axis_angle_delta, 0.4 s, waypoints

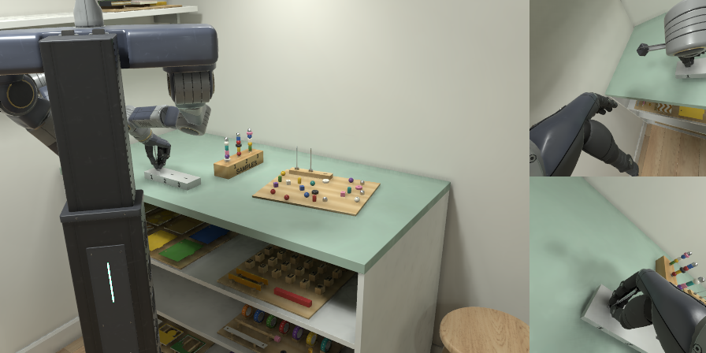R 645 -79 50, 1 0 -100, 70 -72 1, 0, tips 14 41 123, 23 53 124, 6 49 124, -10 41 58, -22 40 53. L 494 183 219, 0 0 -100, -100 0 0, 96, tips 15 12 123, 21 -106 124, 4 -106 125, -13 -107 122, -28 -104 102. Base. Camera -1185 -183 683, 92 -15 -36, -17 -99 -2

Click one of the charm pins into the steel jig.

right position: -0.2 0.0 -2.0; rotation: 0.20 0.98 0.03 0.6; gripper: 0.1; thumb: 0.1 0.9 -0.3; index: -0.1 -0.4 -0.1; middle: 0.0 -0.3 -0.1; ring: 0.0 0.1 -0.2; little: 0.0 0.1 -0.1
left position: 0.2 0.0 -0.1
base: 0.0 0.0 0.0
